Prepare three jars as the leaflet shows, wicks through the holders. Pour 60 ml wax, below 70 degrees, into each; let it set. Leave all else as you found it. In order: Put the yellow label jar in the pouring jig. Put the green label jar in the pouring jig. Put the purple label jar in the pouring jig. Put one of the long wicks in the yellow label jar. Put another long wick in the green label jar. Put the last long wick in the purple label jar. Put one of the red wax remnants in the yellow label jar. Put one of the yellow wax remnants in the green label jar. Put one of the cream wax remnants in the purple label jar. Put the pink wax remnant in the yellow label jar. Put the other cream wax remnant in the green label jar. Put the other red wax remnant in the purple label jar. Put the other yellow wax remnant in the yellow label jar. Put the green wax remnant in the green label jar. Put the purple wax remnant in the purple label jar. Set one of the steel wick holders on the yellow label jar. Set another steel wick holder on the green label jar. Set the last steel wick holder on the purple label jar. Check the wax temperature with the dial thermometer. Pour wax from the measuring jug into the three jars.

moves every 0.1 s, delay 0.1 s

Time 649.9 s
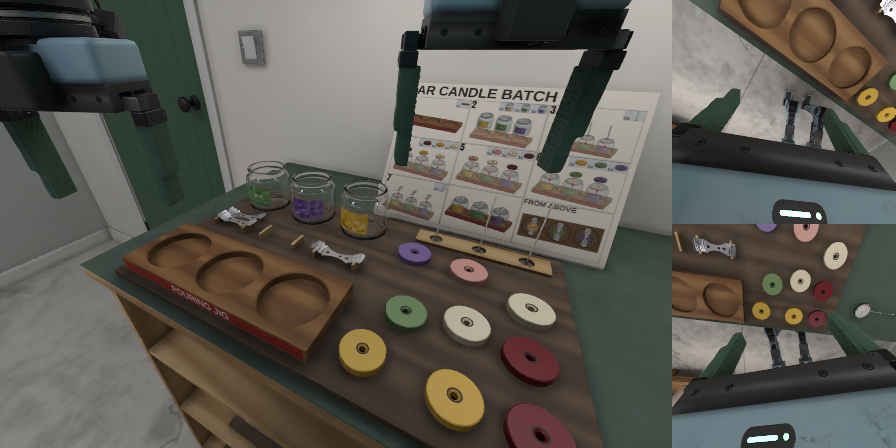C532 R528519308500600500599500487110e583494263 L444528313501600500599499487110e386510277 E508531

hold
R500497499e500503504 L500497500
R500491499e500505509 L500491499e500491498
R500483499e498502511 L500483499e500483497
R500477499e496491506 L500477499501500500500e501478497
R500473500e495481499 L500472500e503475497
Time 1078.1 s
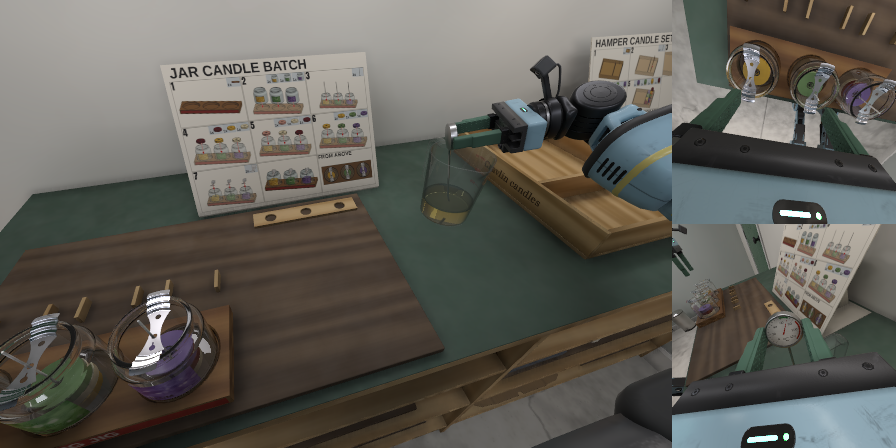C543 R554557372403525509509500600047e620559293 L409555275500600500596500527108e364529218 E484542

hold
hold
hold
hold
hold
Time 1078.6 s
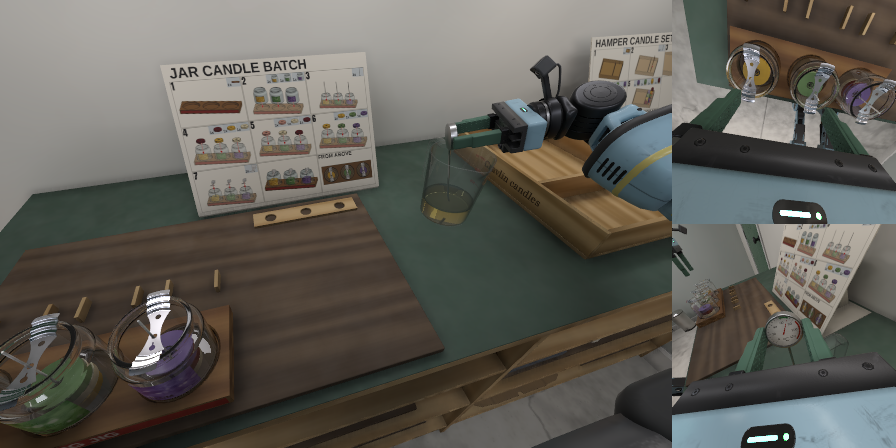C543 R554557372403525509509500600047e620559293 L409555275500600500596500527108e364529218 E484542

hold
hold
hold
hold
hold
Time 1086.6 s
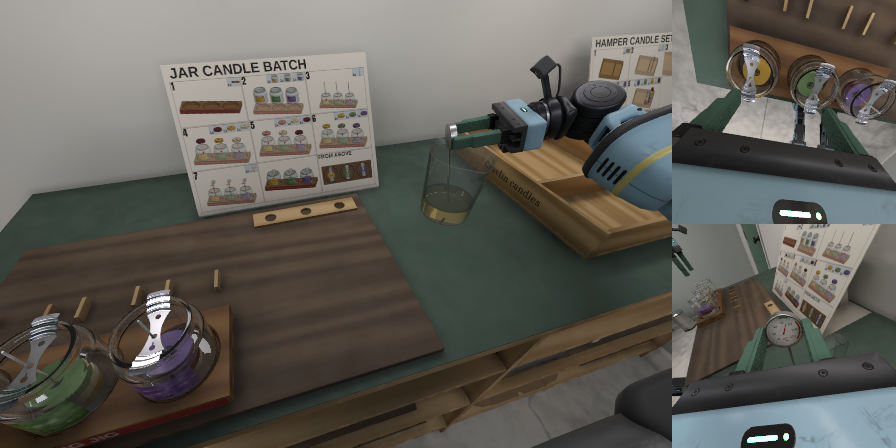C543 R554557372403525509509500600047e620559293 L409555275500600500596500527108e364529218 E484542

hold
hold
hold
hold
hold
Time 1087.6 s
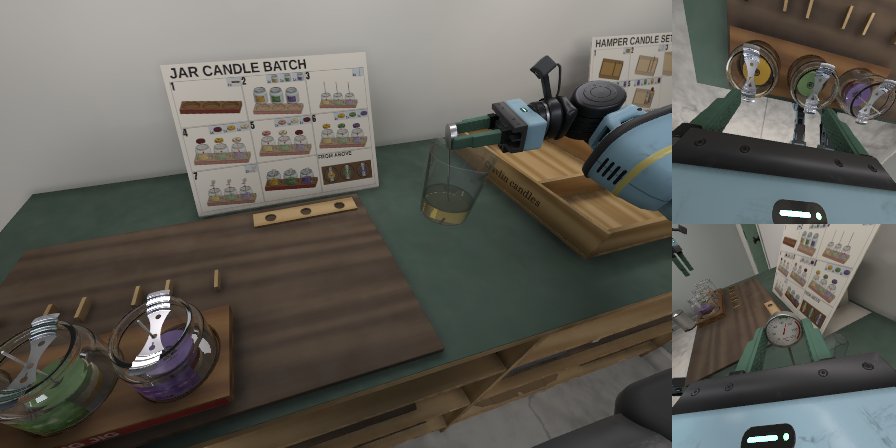C543 R554557372403525509509500600047e620559293 L409555275500600500596500527108e364529218 E484542

hold
hold
hold
hold
hold
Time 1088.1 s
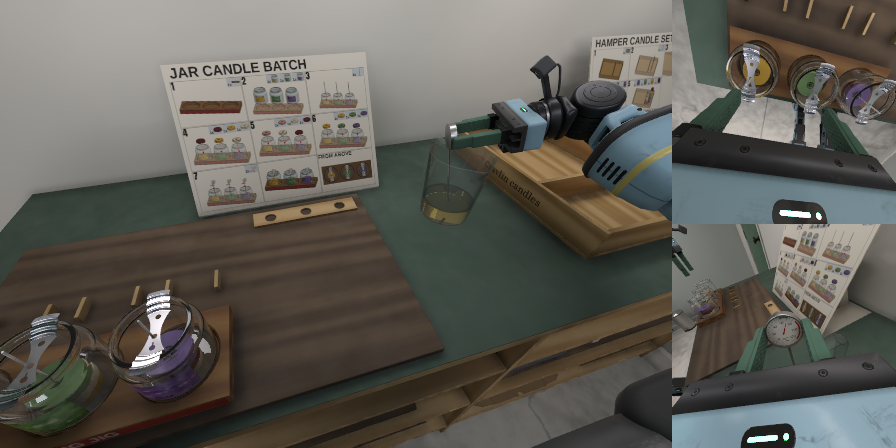C543 R554557372403525509509500600047e620559293 L409555275500600500596500527108e364529218 E484542

hold
hold
hold
hold
hold
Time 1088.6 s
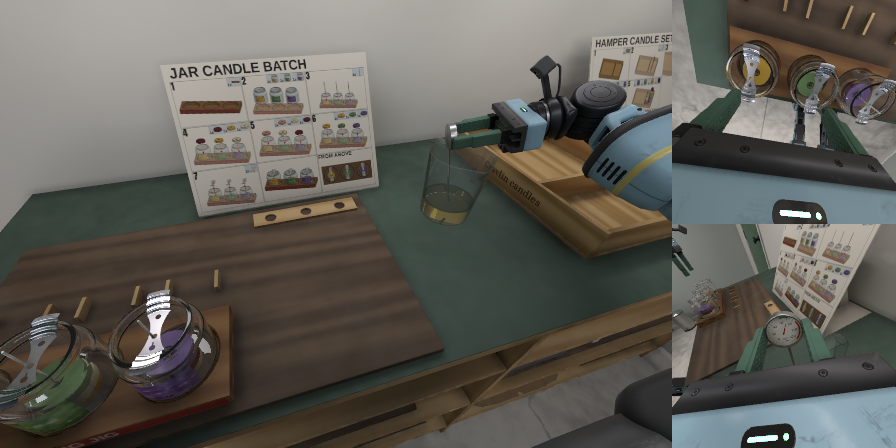C543 R554557372403525509509500600047e620559293 L409555275500600500596500527108e364529218 E484542

hold
hold
hold
hold
hold
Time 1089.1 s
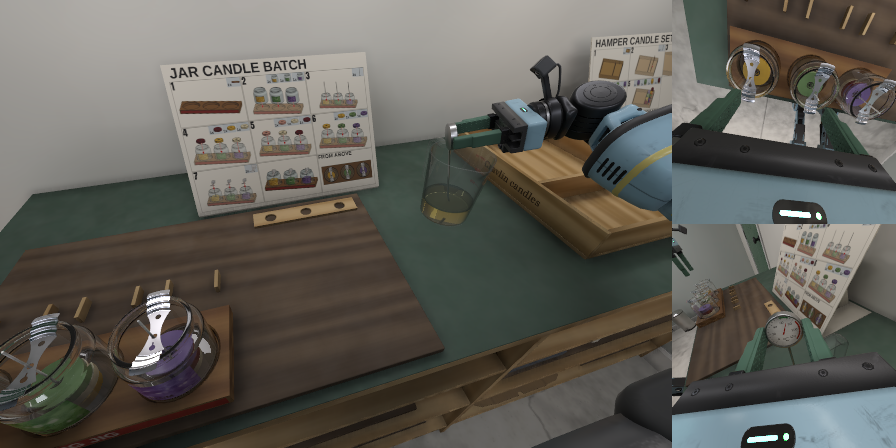C543 R554557372403525509509500600047e620559293 L409555275500600500596500527108e364529218 E484542

hold
hold
hold
hold
hold
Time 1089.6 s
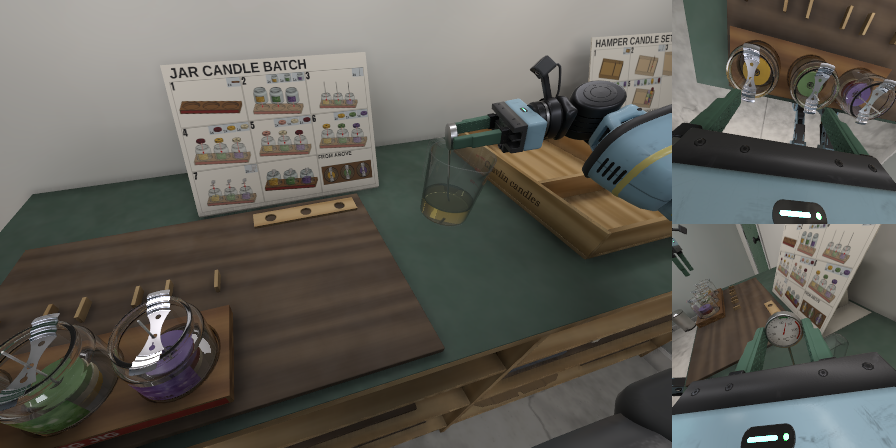C543 R554557372403525509509500600047e620559293 L409555275500600500596500527108e364529218 E484542

hold
hold
hold
hold
hold
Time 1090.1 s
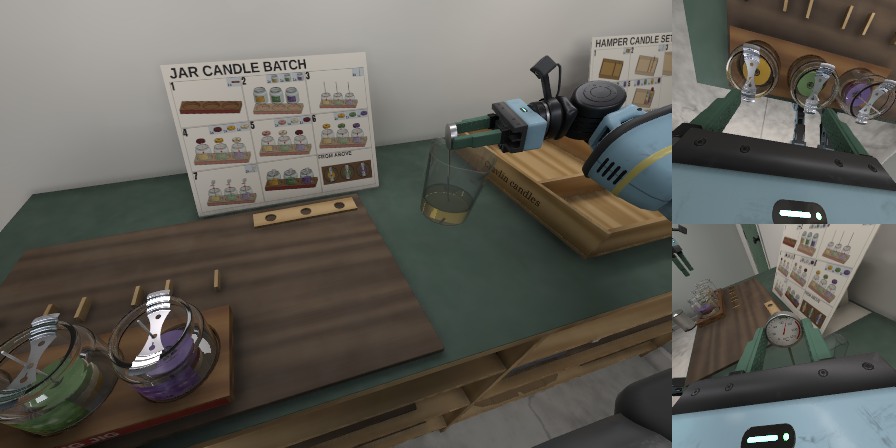C543 R554557372403525509509500600047e620559293 L409555275500600500596500527108e364529218 E484542

hold
hold
hold
hold
hold
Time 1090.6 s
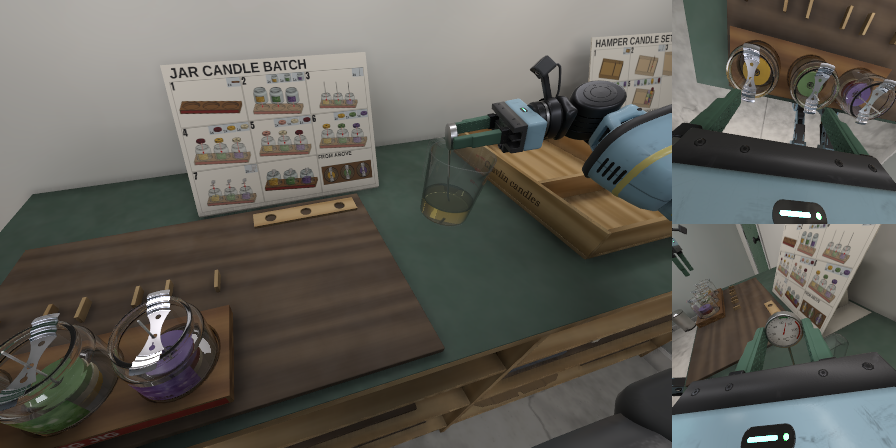C543 R554557372403525509509500600047e620559293 L409555275500600500596500527108e364529218 E484542

hold
hold
hold
hold
hold
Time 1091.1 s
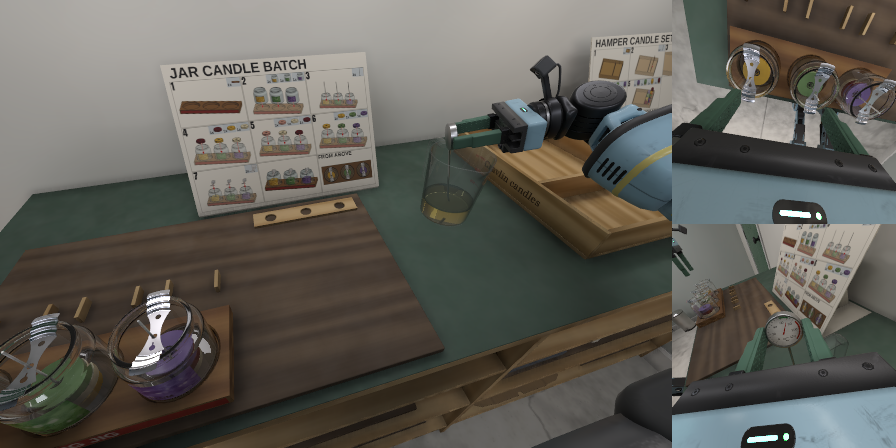C543 R554557372403525509509500600047e620559293 L409555275500600500596500527108e364529218 E484542

hold
hold
hold
hold
hold
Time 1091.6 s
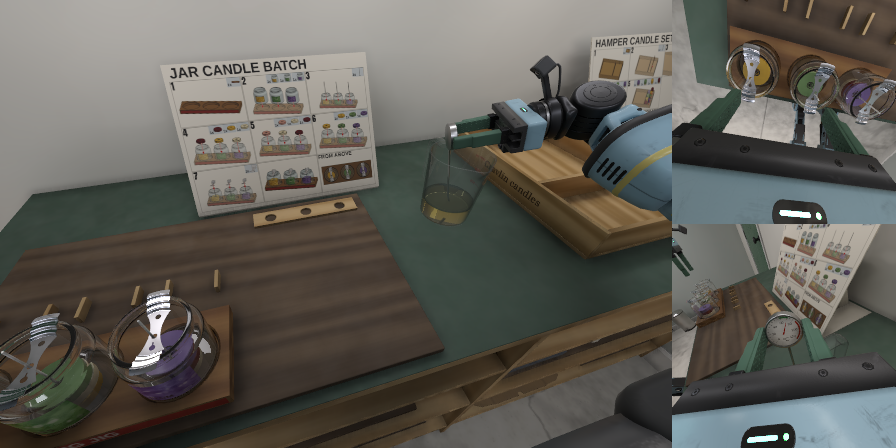C543 R554557372403525509509500600047e620559293 L409555275500600500596500527108e364529218 E484542

hold
hold
hold
hold
hold
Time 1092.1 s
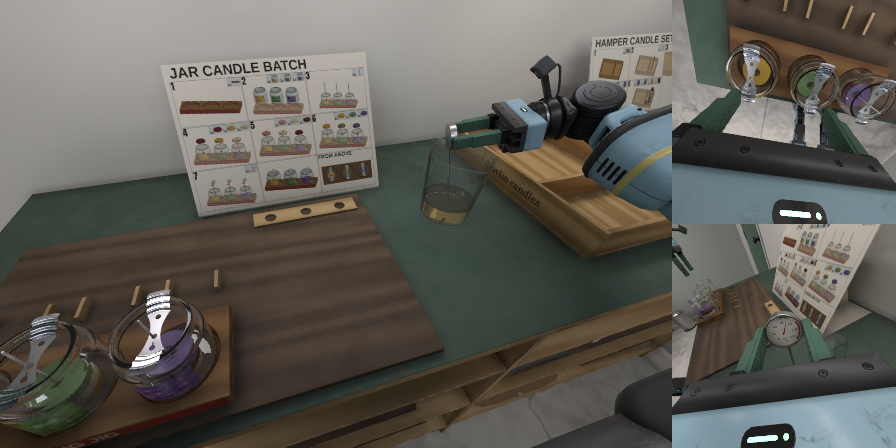C543 R554557372403525509509500600047e620559293 L409555275500600500596500527108e364529218 E484542

hold
hold
hold
hold
hold
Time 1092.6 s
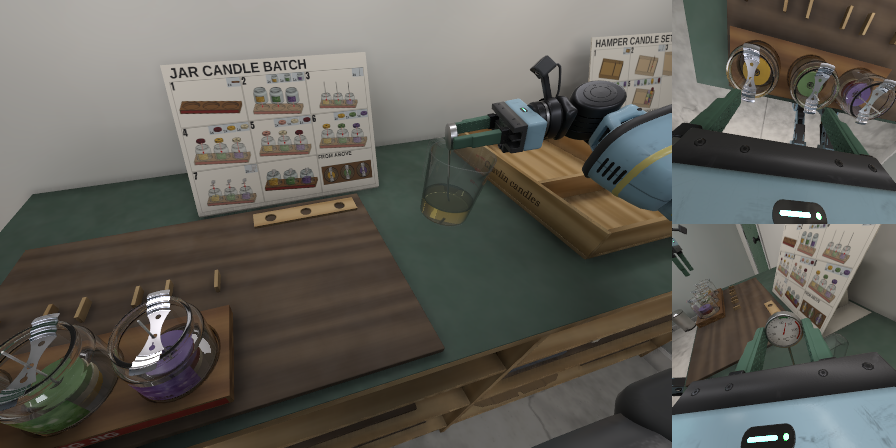C543 R554557372403525509509500600047e620559293 L409555275500600500596500527108e364529218 E484542

hold
hold
hold
hold
hold
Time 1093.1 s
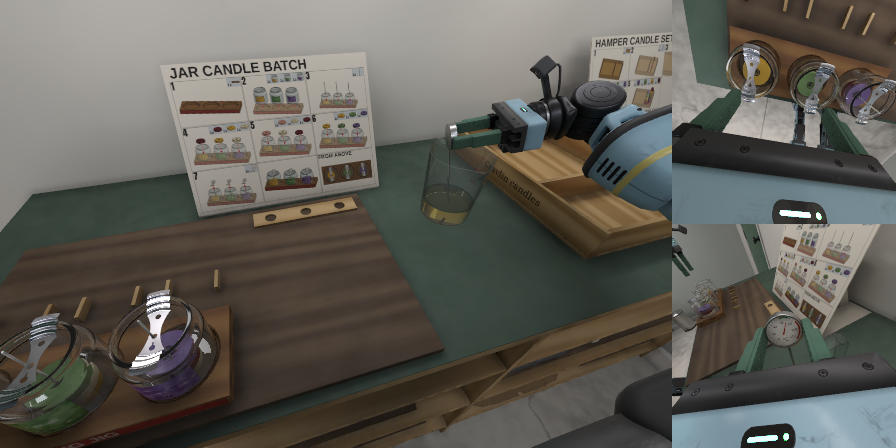C543 R554557372403525509509500600047e620559293 L409555275500600500596500527108e364529218 E484542

hold
hold
hold
hold
hold
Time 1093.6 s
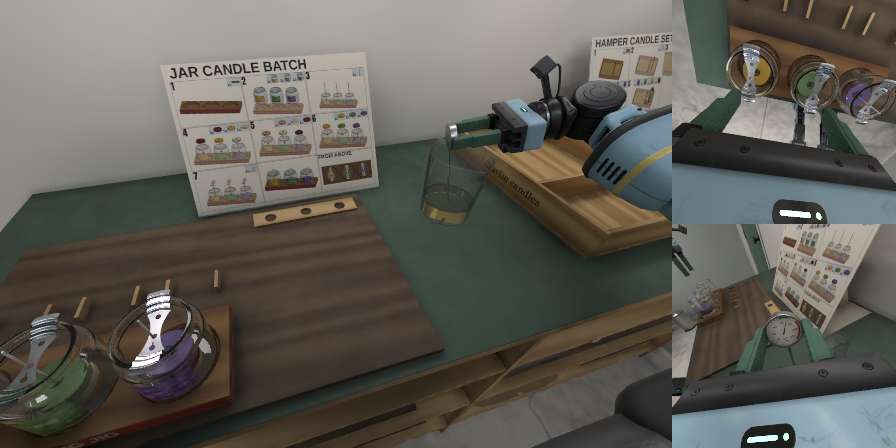C543 R554557372403525509509500600047e620559293 L409555275500600500596500527108e364529218 E484542

hold
hold
hold
hold
hold
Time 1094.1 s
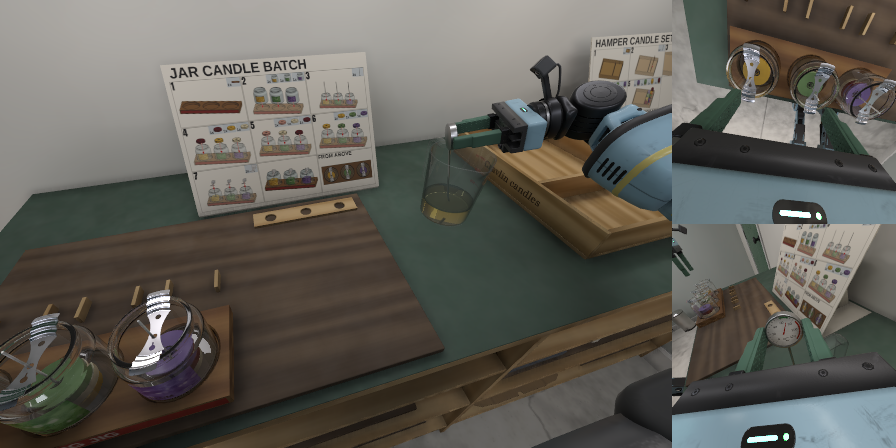C543 R554557372403525509509500600047e620559293 L409555275500600500596500527108e364529218 E484542

hold
hold
hold
hold
hold
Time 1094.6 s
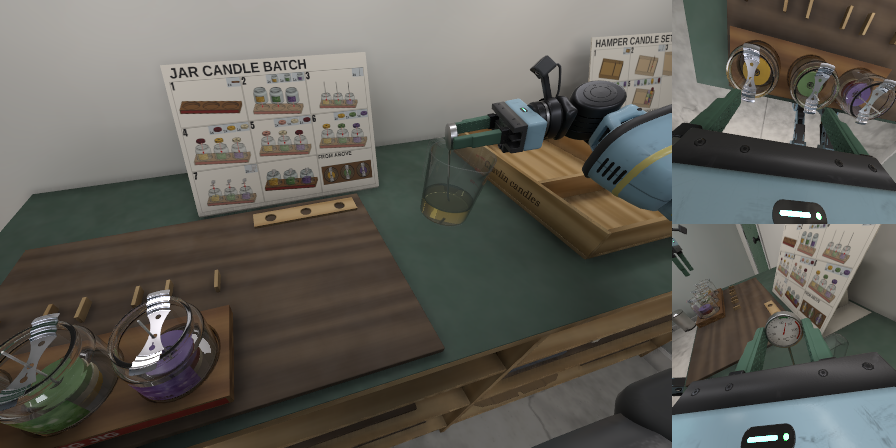C543 R554557372403525509509500600047e620559293 L409555275500600500596500527108e364529218 E484542

hold
hold
hold
hold
hold
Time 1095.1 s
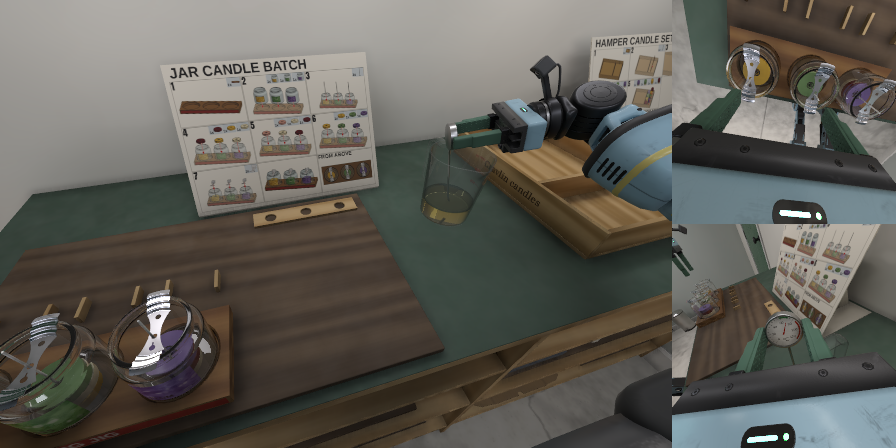C543 R554557372403525509509500600047e620559293 L409555275500600500596500527108e364529218 E484542

hold
hold
hold
hold
hold
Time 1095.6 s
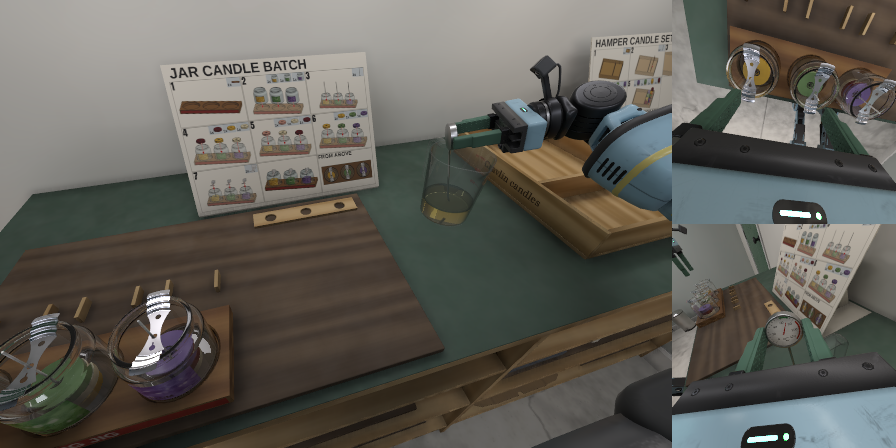C543 R554557372403525509509500600047e620559293 L409555275500600500596500527108e364529218 E484542

hold
hold
hold
hold
hold
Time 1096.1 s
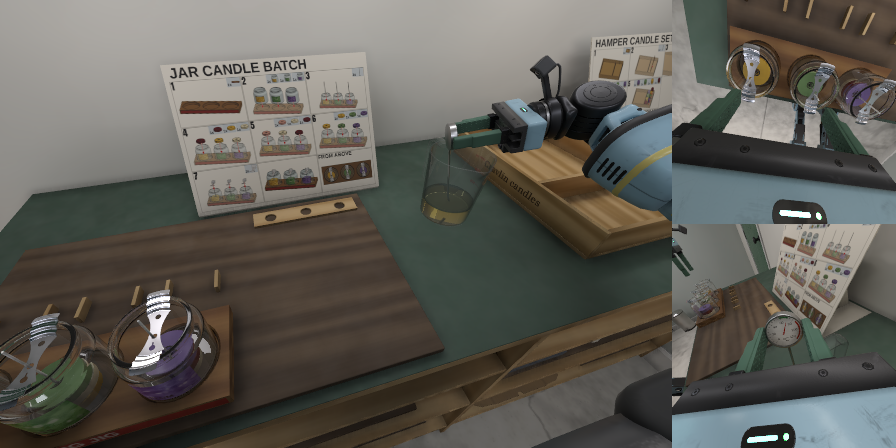C543 R554557372403525509509500600047e620559293 L409555275500600500596500527108e364529218 E484542

hold
hold
hold
hold
hold
